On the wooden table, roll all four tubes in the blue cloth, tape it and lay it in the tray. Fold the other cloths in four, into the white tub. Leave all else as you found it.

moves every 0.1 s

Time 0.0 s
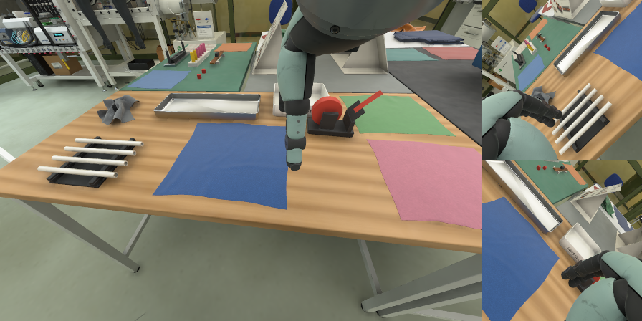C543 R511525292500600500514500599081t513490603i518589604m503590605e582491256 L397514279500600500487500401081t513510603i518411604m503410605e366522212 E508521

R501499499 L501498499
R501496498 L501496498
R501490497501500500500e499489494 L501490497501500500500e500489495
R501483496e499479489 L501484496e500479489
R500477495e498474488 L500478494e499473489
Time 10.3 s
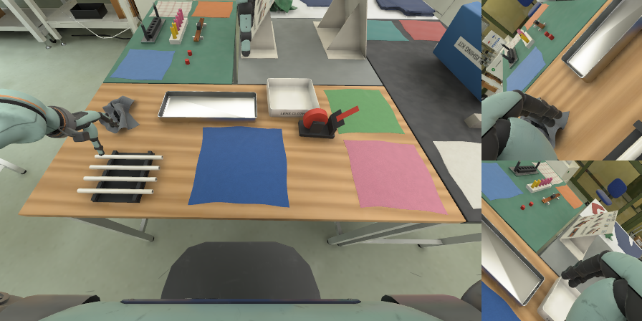C559 R501535331495600494500506600081t513490603i518589604m503590605e576490289 L406599331500600500500500400081t513510603i518411604m503410605e366546246 E500552

R491513486487498512500e506510507
R488514482483499516500e509515509
R484513478480500520500e511520512
R482509474476500523500e515523512
R482504471472502527500e517527512
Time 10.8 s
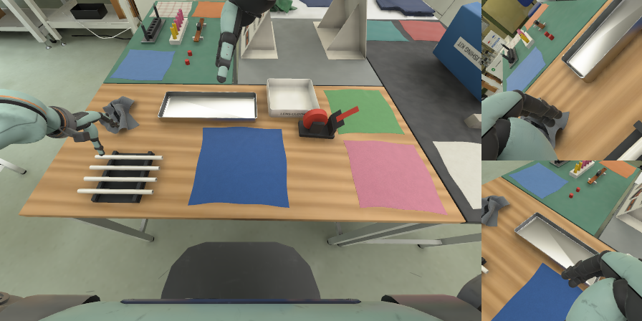C559 R491541319461582459490541591081t513490603i518589604m503590605e582498293 L406599332500600500500500400081t513510603i518411604m503410605e365546246 E500552

R482496471468505530500e520531511
R484486474464508532500e522533509
R487476480461511534500e522535507
R493467490457515535500e523538505
R502461503453518535500e526541502
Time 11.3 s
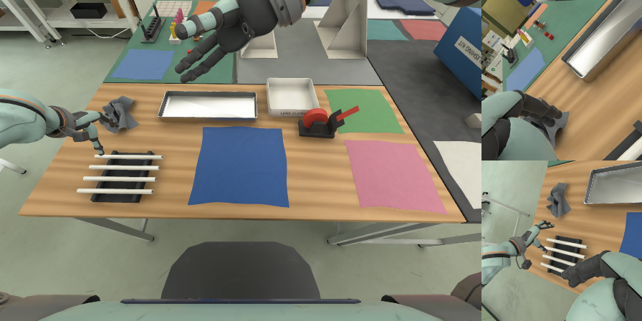C559 R482527308420502441466580549081t513490603i518589604m503590605e594516297 L406599331500600500500500400081t513510603i518411604m503410605e365546246 E500552

R512459516450521534500e528542497
R523463531446523533500e528542493
R534472545444524531500e528542489
R545487555442525528500e526539485
R553505559440526526500e526537481
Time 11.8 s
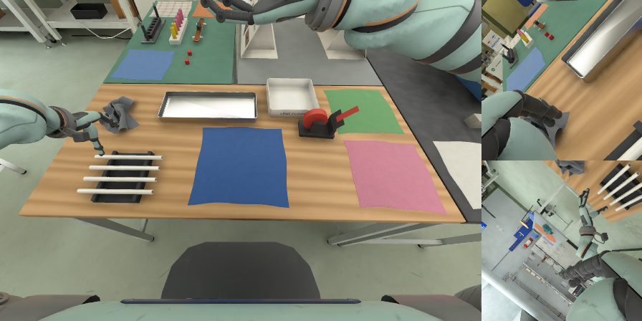C559 R500512334432430523427568490081t513490603i518589604m503590605e609536292 L406599331500600500500500400081t513510603i518411604m503410605e365546246 E500552

R558524557438526524500
R561544550438525521500
R561559537439524518500e521527473
R558570521440522515500e520524471
R552577504442520513500e518519471
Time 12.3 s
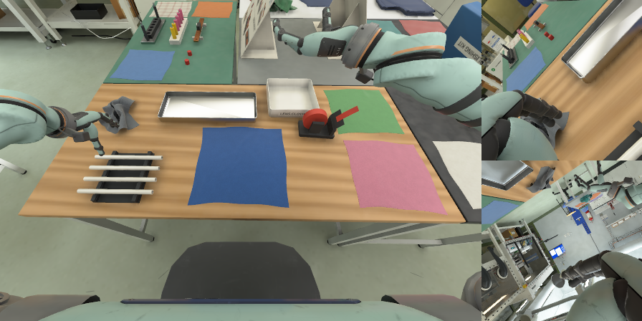C559 R533544357479493598403514480081t513490603i518589604m503590605e621551277 L406599331500600500500500400081t513510603i518411604m503410605e365546246 E500552

R546577487444519511500e516515471
R539573472446516508500e514511472
R532566461449513506500e513506473
R527557453453511504500e510504476
R521547448457509503500e509503477
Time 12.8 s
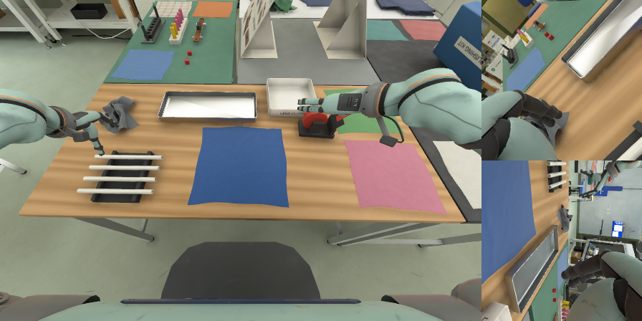C559 R552583337499576565400493506081t513490603i518589604m503590605e629556261 L406599332500600500500500400081t513510603i518411604m503410605e365546246 E500552

R517537447461507502500e507500480
R513527448465505501500e506499483
R510520452470504500500e504498487
R508513459475503500500e503499489
R507508466479502500500e503499490
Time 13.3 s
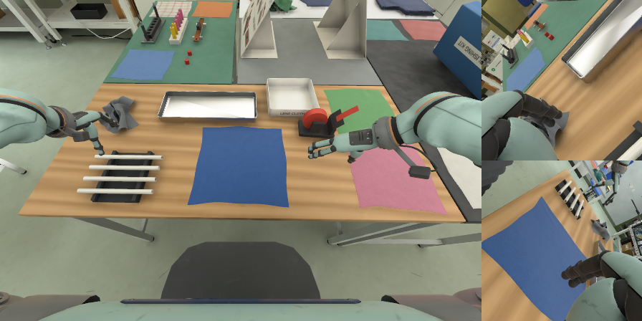C559 R558597310500599514402498517081t513490603i518589604m503590605e632556252 L406599332500600500500500400081t513510603i518411604m503410605e365546247 E500552

R505505473484501500500e502499493
R503502481489500500500e501499497
R501500489494500500500e501500498
hold
hold
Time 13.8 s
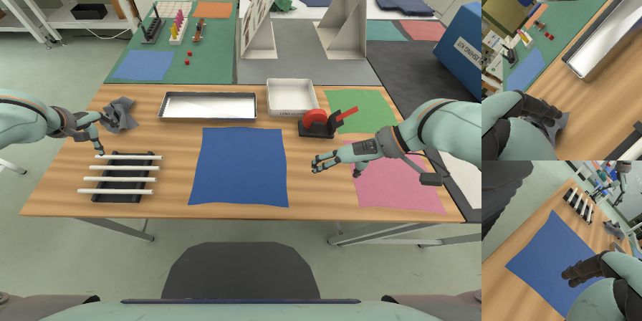C559 R559598303500600500402500518081t513490603i518589604m503590605e633555249 L406599332500600500500500400081t513510603i518411604m503410605e365546247 E500552

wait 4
R501498499
R501497498
R500498498
hold
hold
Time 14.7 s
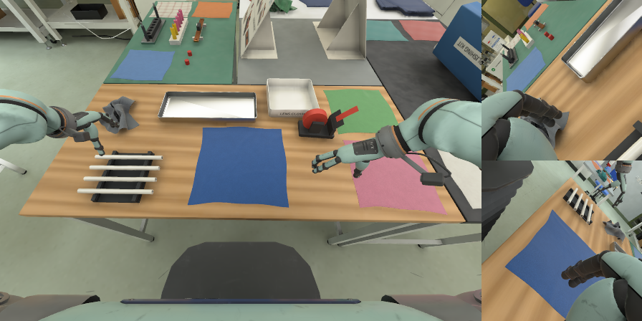C559 R559598303500600500402500518081t513490603i518589604m503590605e633555249 L406599332500600500500500400081t513510603i518411604m503410605e365546247 E500552

L500500499t500497501i500503501m500503500
L500501499t500492501i500509501m500509500
L501503499t500488501i500511501m500512500
L501506499t500488500i500512500m500512500
L501508499t500489500i500511500m500512500
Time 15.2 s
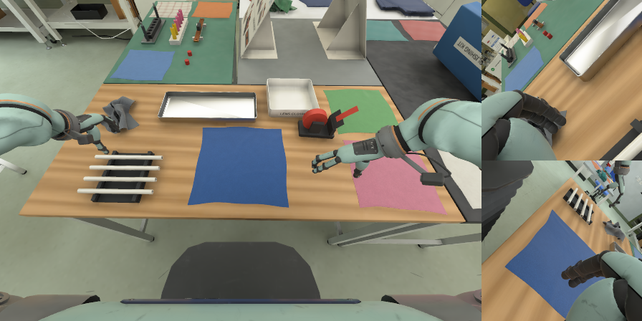C559 R559598303500600500402500518081t513490603i518589604m503590605e633555249 L406602332500600500500500400061t513498605i518424605m503423605e365548247 E500552

L501509498t500489500i500511500m500512500
L500509498t500487500i500511500m500512500
L501510499t500498500i500501500m500502500
L501510499t500490499i500505499m500502499
L501509499t500500499i500503500m500502500
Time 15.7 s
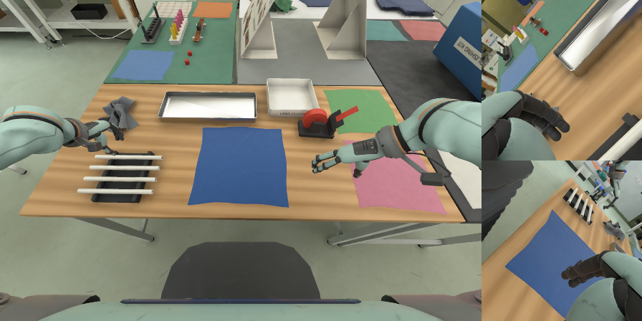C559 R559598303500600500402500518081t513490603i518589604m503590605e633555249 L407608332500600500500500400039t513485604i518435605m504434605e365553247 E500552

L501509499t500496500i500505500m500505500
L500509498t500498500i500503500
L500509498t500494499i500504499m500501499
L501509499t501481496i500512497m500505498
L501509499t500499500i500501500m500501500
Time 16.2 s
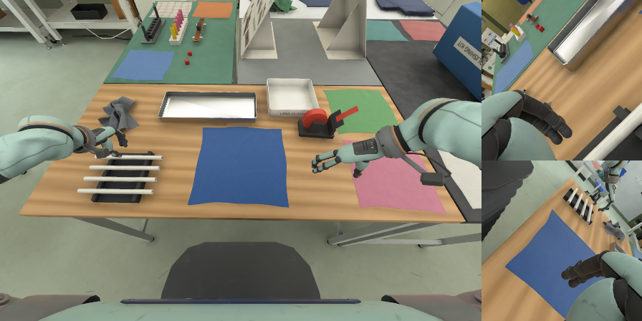C559 R559598303500600500402500518081t513490603i518589604m503590605e633555249 L407614331500600500500500400020t513475603i518445604m504439604e366558247 E500552

L501508499500501500500t501492499i500505499m500504500
L501506499t499509502i500494501m500499501
L500504499i500496501
L500502499
L500501499
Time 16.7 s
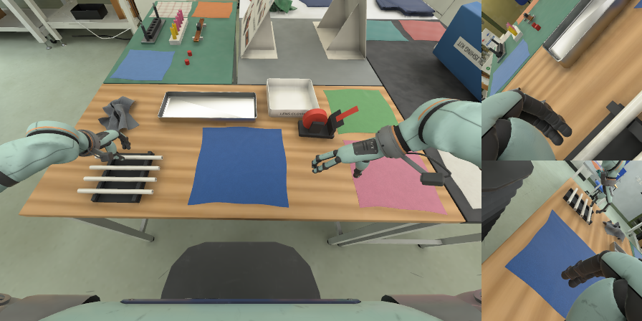C559 R559598303500600500402500518081t513490603i518589604m503590605e633555249 L407617331500600500499500400029t512481604i518440605m504439605e366561247 E500552

hold
hold
hold
L501500499
L501503499
L500507499
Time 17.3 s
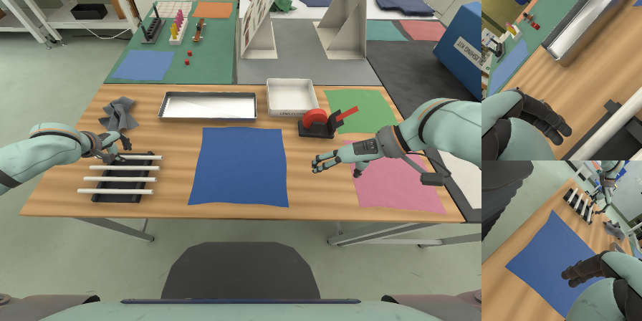C559 R559598303500600500402500518081t513490603i518589604m503590605e633555249 L408619331500600500499500400030t512482604i518440605m504439605e366562247 E500552

L500511499
L500511499
L500508499
L500505499
L500503499
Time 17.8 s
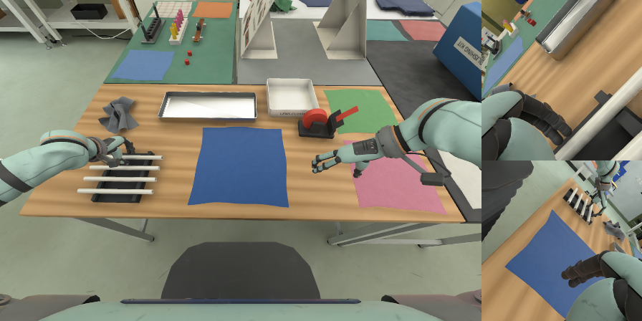C559 R559598303500600500402500518081t513490603i518589604m503590605e633555249 L408624331500600500499500400030t512482604i518440605m504439605e367566247 E500552

hold
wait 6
Lt501494500i500505500m500504500
hold
Li500505500m500504500
Lt500496500i500505500m500504500
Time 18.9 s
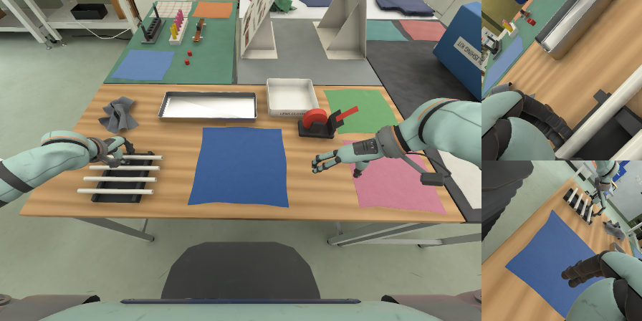C559 R559598303500600500402500518081t513490603i518589604m503590605e633555249 L407624331500600500499500400021t513477604i518444605m504443605e367566247 E500552

Lt500496500i500505500m500504500
Li500505500m500504500
Lt500496500i500505500m500504500
Lt500496500m500504500
Lt500501500i500500499m500504500
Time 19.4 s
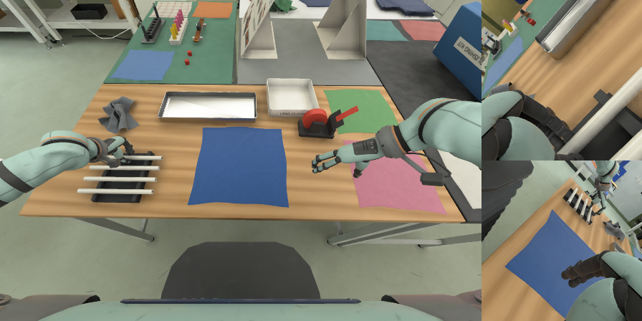C559 R559598303500600500402500518081t513490603i518589604m503590605e633555249 L407624332500600500499500400012t513473605i518449606m504448605e367566247 E500552

L499499499t500499499i500503499m500499500
Lt500492498i500507498m500501499
Lt501486495i499511497m500503498
Lt501483494i499512496m500505498
hold
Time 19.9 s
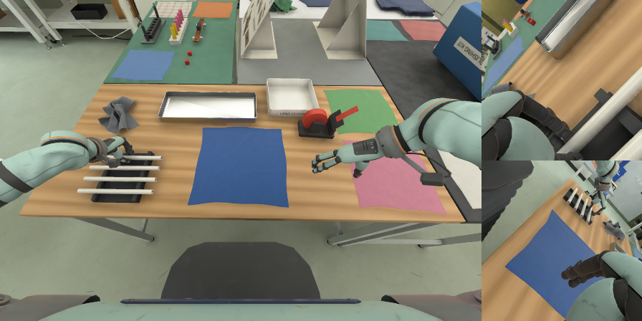C559 R559598303500600500402500518081t513490603i518589604m503590605e633555249 L407624331500600500499500400010t513472604i518450606m503449605e367566247 E500552

Li499512495
hold
Lt502485495
hold
hold
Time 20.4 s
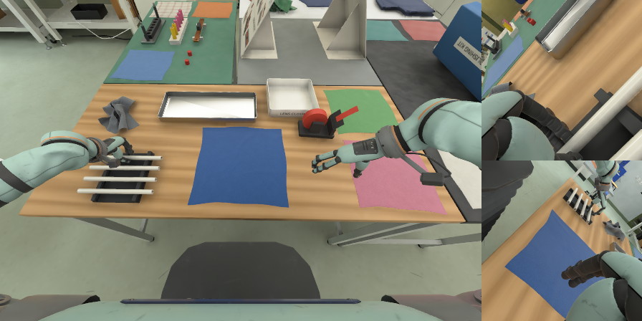C559 R559598303500600500402500518081t513490603i518589604m503590605e633555249 L407624331500600500499500400009t513472604i517450605m503449605e367566246 E500552

L501493499
L502486499
L507477498
L515473498
L531480497
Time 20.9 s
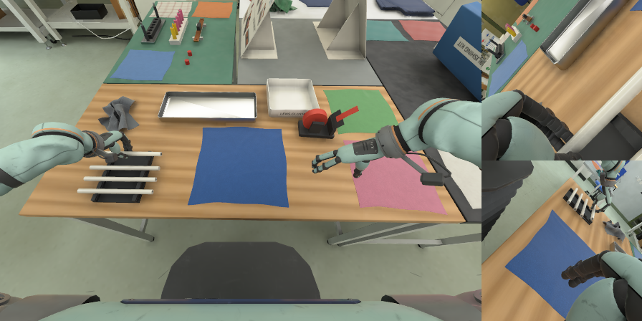C559 R559598303500600500402500518081t513490603i518589604m503590605e633555249 L411616331500600500499500400009t513472604i517450605m503449605e367562248 E500552

L545491496
L551497496
L552498496500501499500
L551498496
L551498495500501500500
